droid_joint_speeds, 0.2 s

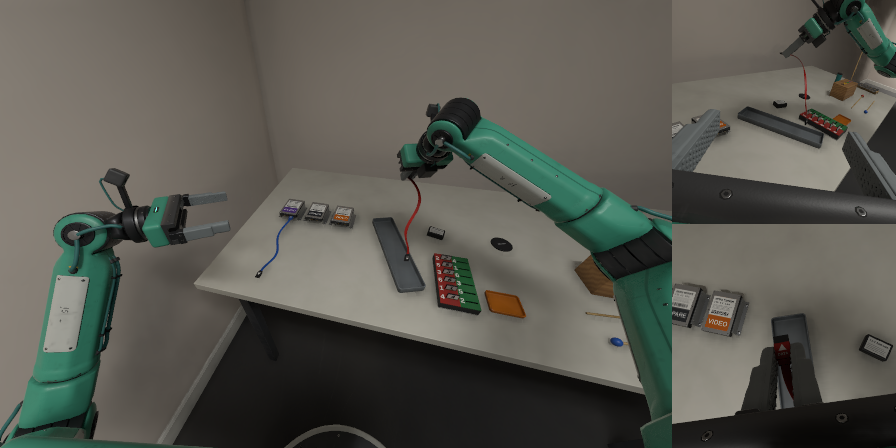R joints 83 38 -64 100 -118 87 45, 706 -168 270, 58 11 -81, 19 -98 -1, 13. L joints 14 38 16 125 -75 68 -30, 505 262 284, 44 -90 -7, -90 -44 4, 110. Torso joints 547. Camera 140 5 567, 76 4 -65, 5 -100 0

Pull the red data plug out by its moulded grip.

[0.00, 0.00, 0.00, 0.00, 0.00, 0.00, 0.00, 1.00, 0.00, 0.00, 0.00, 0.00, 0.00, 0.00, 0.00, 0.00, 0.000]
